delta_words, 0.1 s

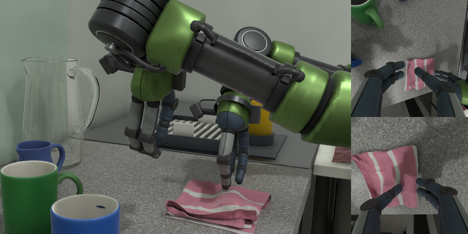R 106 280 819, -2 100 -8, 37 9 92, 28, tips 0 -23 146, 12 22 147, -12 22 147. L -26 184 700, -2 93 38, 43 -33 84, 20, tips 0 19 146, 12 -18 146, -12 -18 146. Base. Camera 323, 1 21 98, 100 -3 0

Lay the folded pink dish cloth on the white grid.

R down 21 away 1 tipaway 0 open 1t500500500i500500500m500500500 L right 0 open 1t500500500i500500500m500500501 B500500500
